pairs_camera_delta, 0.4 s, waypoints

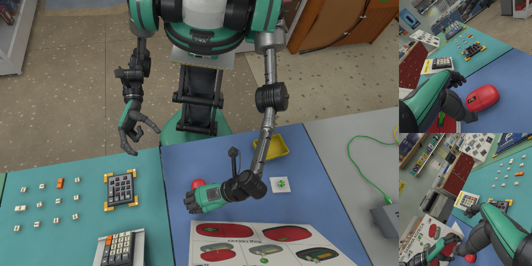R -165 24 667, 68 72 -17, -73 68 -4, 81, tips 15 -1 124, 24 95 126, 6 95 125, -10 40 66, -22 39 60. L 11 211 736, -11 39 91, 98 -14 17, 81, tips 15 1 125, 21 -95 125, 4 -95 125, -12 -96 122, -28 -96 106. Base. Camera 1670, 3 -48 -88

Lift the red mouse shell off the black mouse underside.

R: position x=+121 y=+86 z=+76 rotation rx=+14.1 ry=-2.1 rz=+20.2 grip=-1 thumb thumb_x=+0 thumb_y=+1 thumb_z=+0 middle middle_x=+0 middle_y=+0 middle_z=+0 ring ring_x=-1 ring_y=+0 ring_z=+0 little little_x=+0 little_y=+0 little_z=+0 | L: position x=-4 y=+13 z=+19 rotation rx=-2.7 ry=+3.2 rz=+0.6 grip=+1 thumb thumb_x=+0 thumb_y=+0 thumb_z=+0 middle middle_x=+0 middle_y=-1 middle_z=+0 ring ring_x=+0 ring_y=+0 ring_z=+0 little little_x=+0 little_y=+0 little_z=+0 | base forward=+0 left=+0 turn_left=+0.0
